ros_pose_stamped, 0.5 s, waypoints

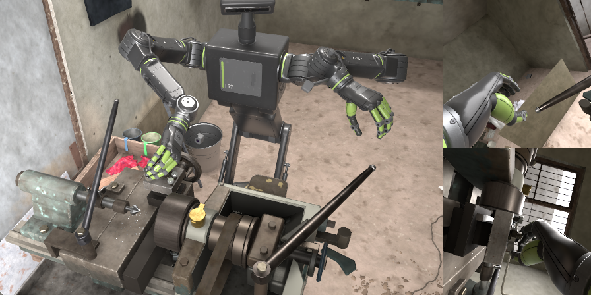R 661 -80 1173, 72 -57 -41, 67 73 16, 5, tips 14 34 124, 20 68 125, 5 41 112, -12 92 122, -27 92 108. L 442 468 1274, 18 38 -91, -40 -81 -42, 47, tips 15 -16 124, 21 -77 125, 3 -78 125, -12 -79 122, -27 -80 109. Camera 1326 412 1940, -70 -29 -66, -35 94 -4
right_pose: {position: {x: 0.6609, y: -0.0801, z: 1.1733}, orientation: {x: 0.346, y: 0.764, z: -0.132, w: 0.528}}
right_gripper: {position: 0.0054}
right_thumb: {thumb_x: 0.0144, thumb_y: 0.0344, thumb_z: 0.1243}
right_index: {index_x: 0.0204, index_y: 0.0682, index_z: 0.1253}
right_middle: {middle_x: 0.0049, middle_y: 0.0413, middle_z: 0.1115}
right_ring: {ring_x: -0.0125, ring_y: 0.0916, ring_z: 0.1219}
right_little: {little_x: -0.0270, little_y: 0.0916, little_z: 0.1083}
left_pose: {position: {x: 0.4417, y: 0.4681, z: 1.2737}, orientation: {x: -0.951, y: 0.222, z: -0.046, w: 0.211}}
left_gripper: {position: 0.0468}
left_thumb: {thumb_x: 0.0153, thumb_y: -0.0159, thumb_z: 0.1242}
left_index: {index_x: 0.0207, index_y: -0.0775, index_z: 0.1254}
left_middle: {middle_x: 0.0035, middle_y: -0.0778, middle_z: 0.1250}
left_ring: {ring_x: -0.0124, ring_y: -0.0787, ring_z: 0.1218}
left_little: {little_x: -0.0274, little_y: -0.0803, little_z: 0.1092}

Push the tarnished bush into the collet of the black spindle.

right_pose: {position: {x: 0.6611, y: -0.0804, z: 1.1792}, orientation: {x: 0.346, y: 0.764, z: -0.133, w: 0.527}}
right_gripper: {position: 0.0072}
right_thumb: {thumb_x: 0.0149, thumb_y: 0.0349, thumb_z: 0.1248}
right_index: {index_x: 0.0225, index_y: 0.0715, index_z: 0.1267}
right_middle: {middle_x: 0.0049, middle_y: 0.0413, middle_z: 0.1116}
right_ring: {ring_x: -0.0125, ring_y: 0.0915, ring_z: 0.1218}
right_little: {little_x: -0.0278, little_y: 0.0913, little_z: 0.1084}
left_pose: {position: {x: 0.4416, y: 0.4682, z: 1.2738}, orientation: {x: -0.951, y: 0.222, z: -0.046, w: 0.212}}
left_thumb: {thumb_x: 0.0155, thumb_y: -0.0160, thumb_z: 0.1244}
left_index: {index_x: 0.0215, index_y: -0.0776, index_z: 0.1251}
left_middle: {middle_x: 0.0035, middle_y: -0.0782, middle_z: 0.1251}
left_ring: {ring_x: -0.0124, ring_y: -0.0785, ring_z: 0.1218}
left_little: {little_x: -0.0276, little_y: -0.0803, little_z: 0.1090}
